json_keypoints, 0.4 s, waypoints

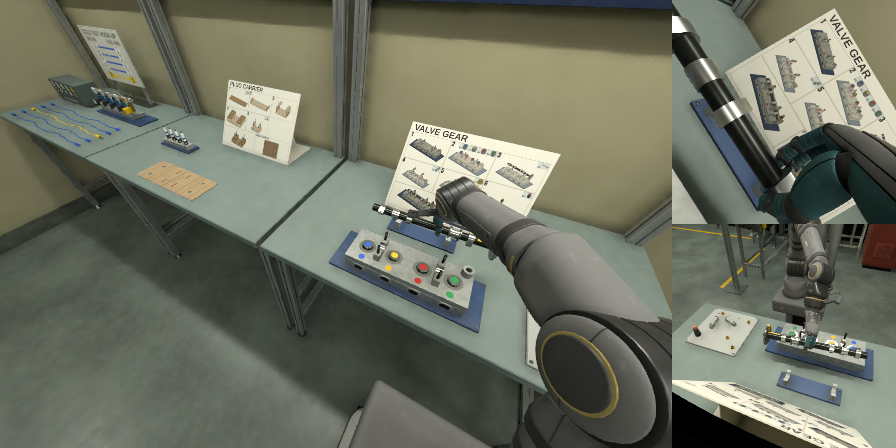R 543 182 125, 6 -12 -99, 99 16 4, 21, tips 12 21 105, 21 54 105, 6 57 105. Base. Camera 12 199 596, 61 34 -71, 49 -87 0
{"arm": {"points": [536.7, 196.0, 244.0, 523.2, 178.6, 124.3, 563.8, 185.1, 125.8], "thumb": [12.5, 21.5, 104.8], "index": [21.2, 53.8, 105.2], "middle": [5.8, 56.6, 105.2]}, "base": [0.0, 0.0, 0.000]}

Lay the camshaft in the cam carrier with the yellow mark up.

{"arm": {"points": [501.4, 196.9, 249.5, 459.5, 181.5, 137.3, 484.6, 185.8, 130.5], "thumb": [16.1, 54.7, 89.9], "index": [18.2, 39.0, 99.4], "middle": [4.8, 42.2, 98.9]}}
